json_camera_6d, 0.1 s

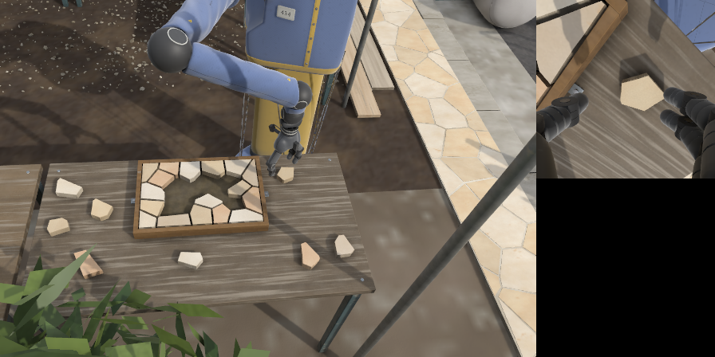R 55 -53 1675, -10 64 77, 71 -49 51, 91, tips 0 -58 177, 15 56 178, -15 56 178. Base. Camera 1369, 9 -61 -79
{"arm": {"position": [0.055, -0.053, 1.675], "rotation": [-0.701, -0.593, 0.396, 0.705, -0.495, 0.508], "gripper": 0.091, "thumb": [0.000, -0.058, 0.177], "index": [0.015, 0.056, 0.178], "middle": [-0.015, 0.056, 0.178]}, "base": [0.000, 0.000, 0.000]}

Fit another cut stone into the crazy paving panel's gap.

{"arm": {"position": [0.074, -0.050, 1.700], "rotation": [-0.680, -0.612, 0.403, 0.728, -0.503, 0.465], "gripper": 0.091, "thumb": [0.000, -0.057, 0.177], "index": [0.015, 0.056, 0.178], "middle": [-0.015, 0.056, 0.178]}, "base": [0.000, 0.000, 0.001]}
